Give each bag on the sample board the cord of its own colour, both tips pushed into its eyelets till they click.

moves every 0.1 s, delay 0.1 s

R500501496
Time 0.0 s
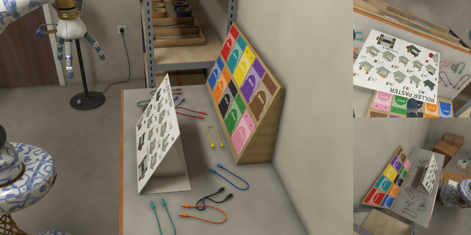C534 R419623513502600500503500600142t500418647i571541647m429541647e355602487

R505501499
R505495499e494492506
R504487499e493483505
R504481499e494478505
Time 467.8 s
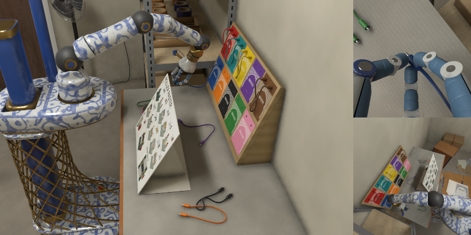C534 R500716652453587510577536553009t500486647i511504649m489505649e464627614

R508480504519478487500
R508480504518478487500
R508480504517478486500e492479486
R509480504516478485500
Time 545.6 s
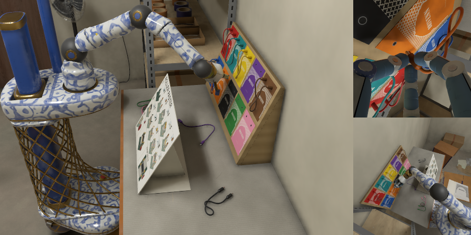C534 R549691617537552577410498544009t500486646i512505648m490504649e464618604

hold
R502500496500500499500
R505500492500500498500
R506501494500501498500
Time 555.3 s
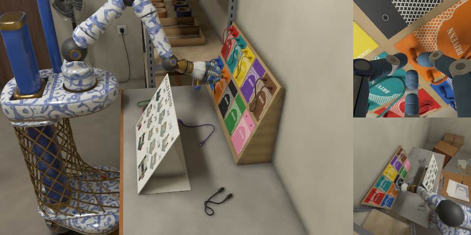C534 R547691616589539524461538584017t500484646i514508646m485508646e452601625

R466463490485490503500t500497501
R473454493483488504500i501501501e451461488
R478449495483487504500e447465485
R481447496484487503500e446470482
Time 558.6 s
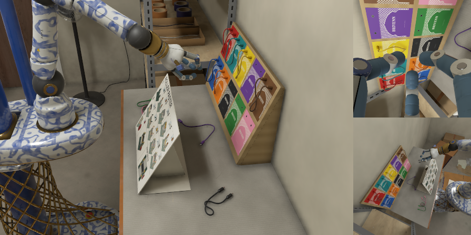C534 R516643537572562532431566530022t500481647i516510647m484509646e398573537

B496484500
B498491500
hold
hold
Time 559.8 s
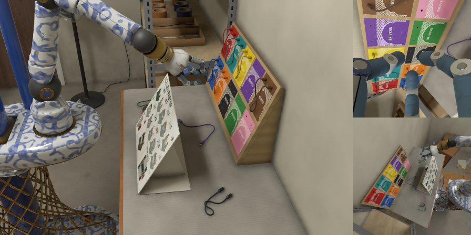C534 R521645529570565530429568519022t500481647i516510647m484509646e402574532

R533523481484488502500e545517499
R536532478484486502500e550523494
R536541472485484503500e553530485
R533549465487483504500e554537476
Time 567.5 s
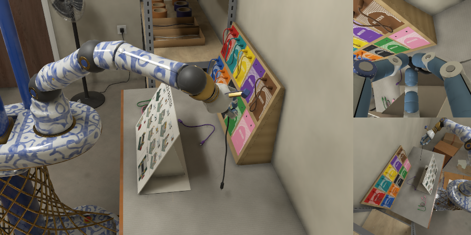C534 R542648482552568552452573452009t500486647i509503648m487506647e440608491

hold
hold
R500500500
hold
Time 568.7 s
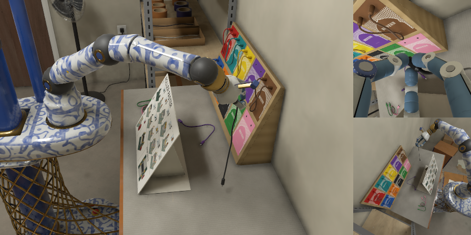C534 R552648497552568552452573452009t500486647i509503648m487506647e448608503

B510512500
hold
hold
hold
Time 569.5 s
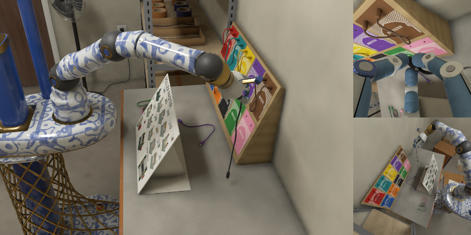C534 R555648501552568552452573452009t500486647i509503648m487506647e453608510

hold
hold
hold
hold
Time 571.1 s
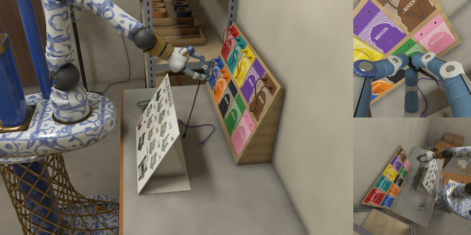C534 R524647539582557505449576460009t500487647i509503647m487506648e403572547

R491502529492502502500e490499513
R492502524494501502500e492501519
R494501522494501501500e493502522
R494502525494500501500e494502519
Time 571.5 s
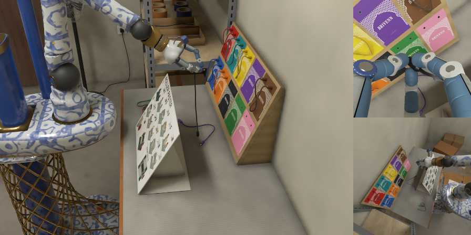C534 R519647551581558496447570452009t500487647i509503647m487506648e398571554

R491502535491500503500e494501511
R487500547487501506500
R485500554485502508500
R485500555484503510500
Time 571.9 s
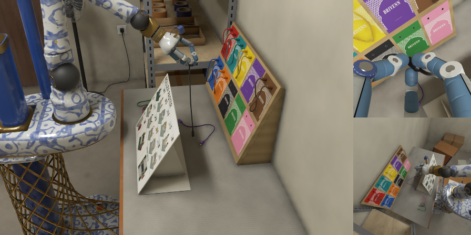C534 R514648568578561485443558442009t500487647i509503647m487506648e395572559

R487499554485504512500
R489500552486506514500
R490507550488507513500
R490515551492505508500
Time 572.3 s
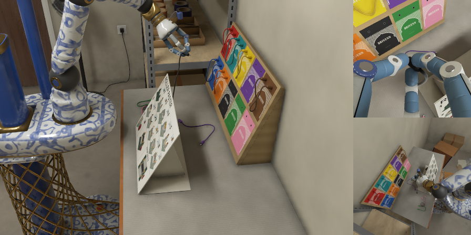C534 R507648591563569465430533437009t500487647i509503647m487506648e423576546

R491520547496503504500
R493525541
R495528538
R496528538
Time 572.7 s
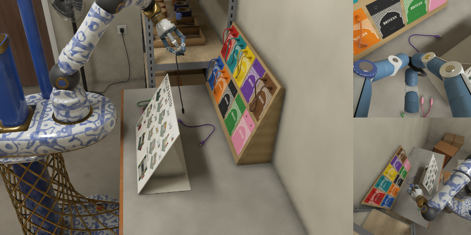C534 R503658610558571459425525438009t500487647i509503647m487506648e443587560

R496529538
R496530537500499499500
R504530528e515527526
R517529515e516525514
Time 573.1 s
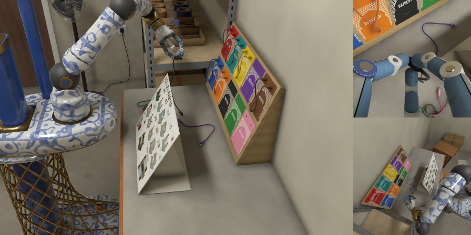C534 R501671627558570458426525438009t500487647i509503647m487506648e451599575

R528525498
R534517482
R536511472
R537509469
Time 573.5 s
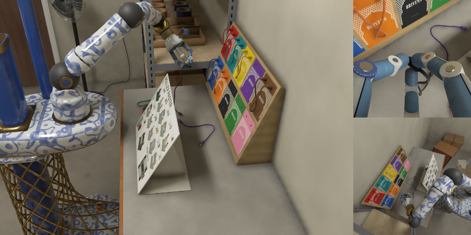C534 R514680624558570458426525438009t500487647i509503647m487506648e457607578

R537509470
R536509470
R537509471
R537509472
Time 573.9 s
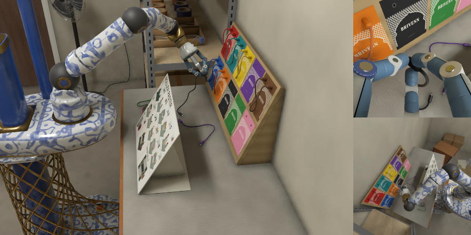C534 R531685611558570459426525438009t500487647i509503647m487506648e462609570

R534509479
R530508489
R524507497
R517506500
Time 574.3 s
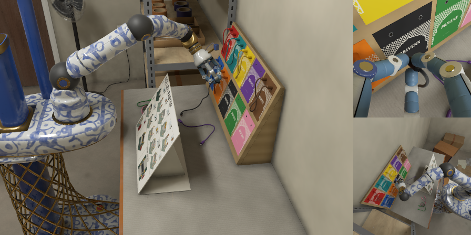C534 R545689604558570459426525438009t500487647i509503647m487506648e466615566

R510504501
R504501501
R501499501
hold
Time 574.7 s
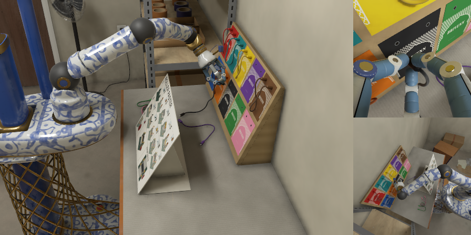C534 R549690604558570459426525438009t500487647i509503647m487506648e468618568

hold
hold
hold
hold
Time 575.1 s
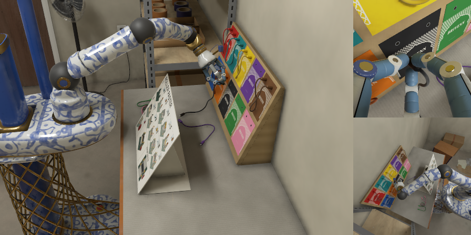C534 R549690604558570459426525438009t500487647i509503647m487506648e468618568

R500499501
hold
hold
hold
hold
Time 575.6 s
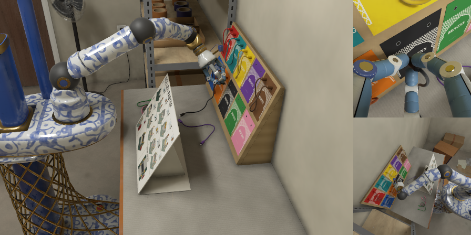C534 R549690604558570459426525438009t500487647i509503647m487506648e468618568

R500497500500500501500
R501495501500501502500
R504496501500501502500
R506499501499501502500
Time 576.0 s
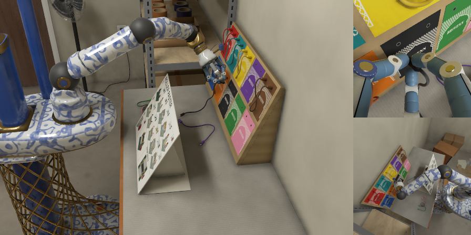C534 R550689605557571459425524438009t500487647i509503647m487506648e468619568

hold
R501500500
hold
hold
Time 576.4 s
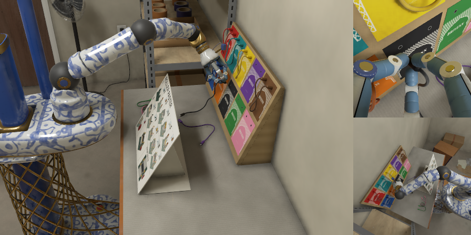C534 R551689605555572458424522439009t500487647i509503647m487506648e468621570

hold
R503501500499502498500
R506502500499505495500
R506502501499506495500
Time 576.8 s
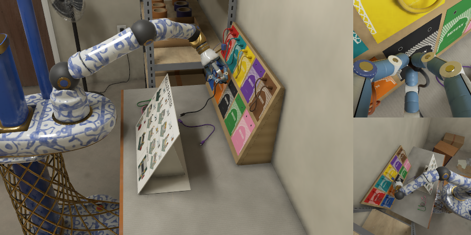C534 R552689605556570456423524440009t500487647i509503647m487506648e468621570

R504501501498505496500
hold
hold
R499500499500500499500
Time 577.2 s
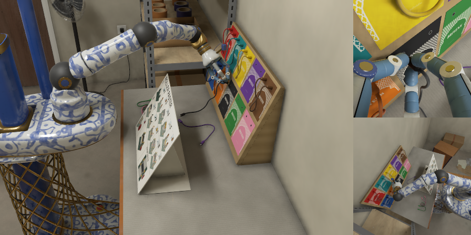C534 R553690605556567452421526444009t500487647i509503647m487506648e469625575

hold
hold
R501500500
R502500500500501500500
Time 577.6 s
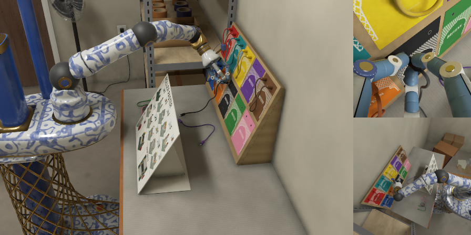C534 R553690605557566452421527445009t500487647i509503647m487506648e469625574

R503501500499502499500
R503503500499503498500
R503503500
R502502500
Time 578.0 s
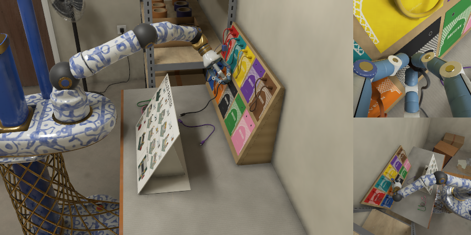C534 R555691605556565449420528447009t500487647i509503647m487506648e469627576

R501502500
R501502500
hold
hold
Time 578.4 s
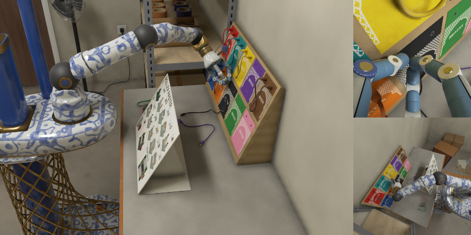C534 R555692605556565449420528447003t500487647i504502645m492506645e469628577

hold
hold
hold
hold
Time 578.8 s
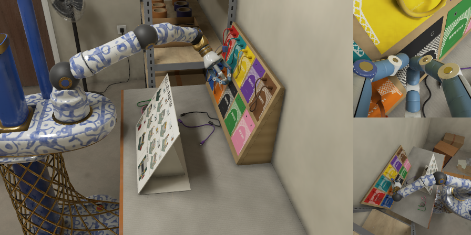C534 R555691605556565449420528447003t500487647i504502645m492506645e469628577

hold
hold
hold
hold
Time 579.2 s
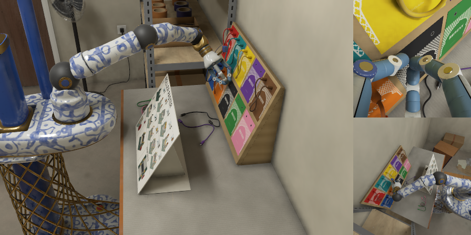C534 R555691605556565449420528447003t500487647i504502645m492506645e469628577

hold
hold
hold
hold
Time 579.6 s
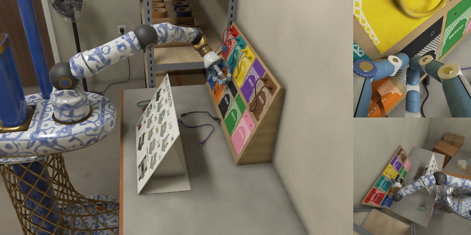C534 R555691605556565449420528447003t500487647i504502645m492506645e469628577

hold
hold
hold
hold
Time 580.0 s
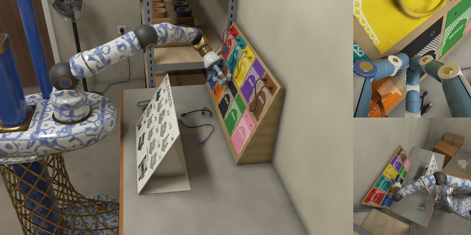C534 R555691605556565449420528447003t500487647i504502645m492506645e469628577

hold
hold
hold
hold
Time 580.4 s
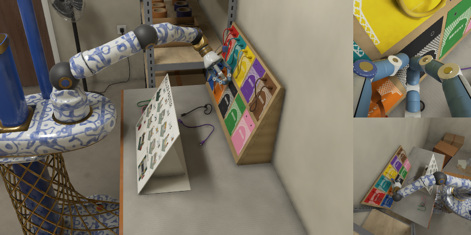C534 R555691605556565449420528447003t500487647i504502645m492506645e469628577

hold
hold
hold
hold
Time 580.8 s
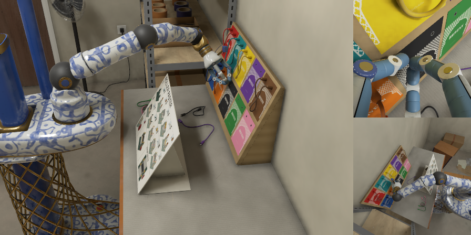C534 R555691605556565449420528447003t500487647i504502645m492506645e469628577

hold
hold
hold
hold
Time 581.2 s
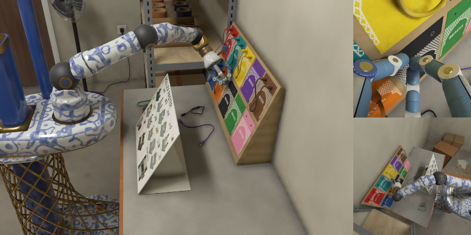C534 R555691605556565449420528447003t500487647i504502645m492506645e469628577

hold
hold
hold
hold
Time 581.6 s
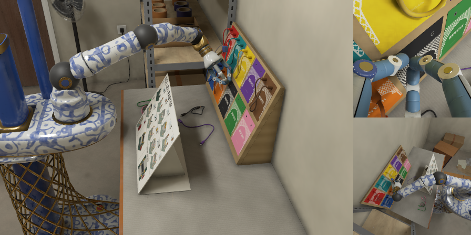C534 R555691605556565449420528447003t500487647i504502645m492506645e469628577

hold
hold
hold
hold
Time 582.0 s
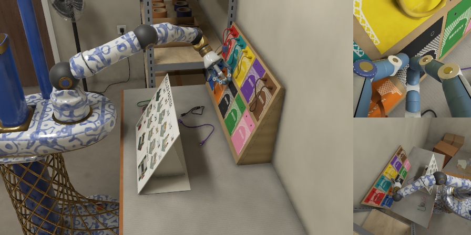C534 R555691605556565449420528447003t500487647i504502645m492506645e469628577

hold
hold
hold
hold
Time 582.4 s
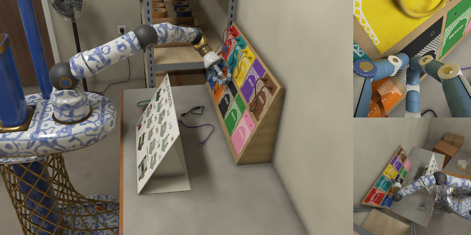C534 R555691605556565449420528447003t500487647i504502645m492506645e469628577

hold
hold
hold
R491495500t500497500i510506501m494502501
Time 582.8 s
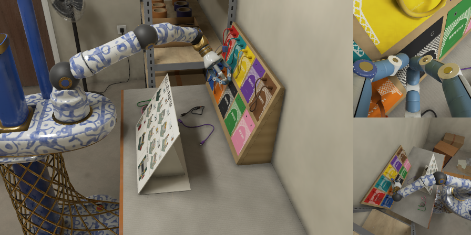C534 R555691605556565449420528447003t500487647i504502645m492506645e469628577

R480491499t500491500i515509501m489505501
R469487498t500486500i519511501m485507501
R466485497t500487500i516509501m486507501
R477490498
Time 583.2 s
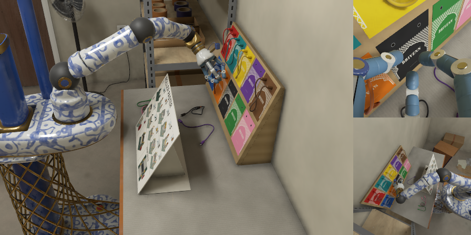C534 R545687605557565450421529446030t500476647i519511646m481511646e467620574

hold
R500500500
hold
hold
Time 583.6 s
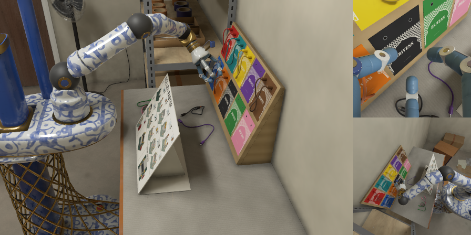C534 R541686604557565449420528447044t500470647i526515647m474515647e465615572

B498494500
B494485500
B491476500
B488467500
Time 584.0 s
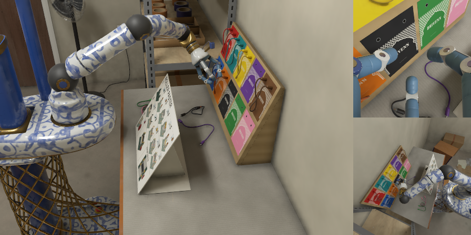C534 R540686599556565449420528447044t500470647i526515647m474515647e464616569

B486461500
B484457500
B483455500
B484457500
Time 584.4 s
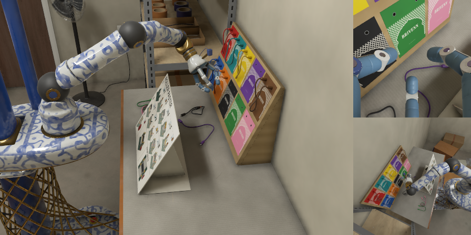C534 R536686581556565449420528447044t500470647i526515647m474515647e460616551

B486461500
B488467501
B491476501
B495486500
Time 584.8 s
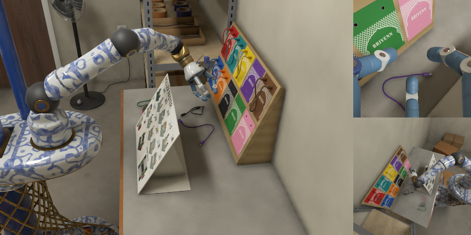C534 R532685564557565449420528447044t500470647i526515647m474515647e456616533

hold
hold
hold
hold
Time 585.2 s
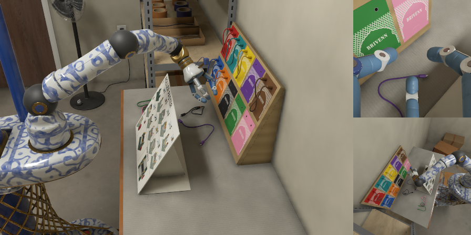C534 R532686562557565449420528447044t500470647i526515647m474515647e455616530

hold
hold
R498485499498492497500
R496469498495482493500
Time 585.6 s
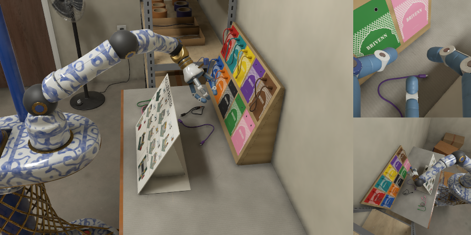C534 R532685562558564450421528445044t500470647i526515647m474515647e455616530

R494456497492469488500
R495450496490459485500
R493448495492461487500
R492449495494467491500e450458463
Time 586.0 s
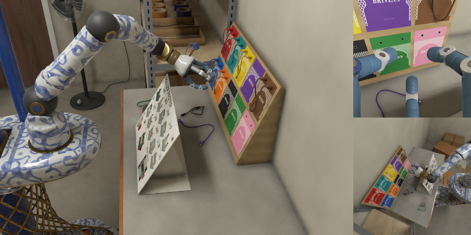C534 R530664562587545480464531412044t500470647i526515647m474515647e443595517

R489452493494471496500e445463469
R484458487492473500500
R474470479490476504500
R468483474489480507500
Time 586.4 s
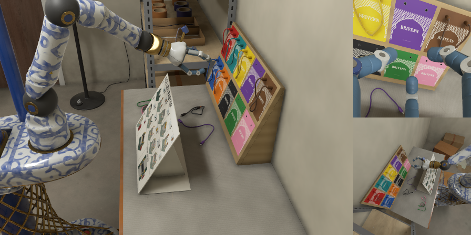C534 R524645558590541515507520402044t500470647i526515647m474515647e418578505

R474493478492487507500
R484498485495494506500
R490499490496496505500
R489499490496496505500
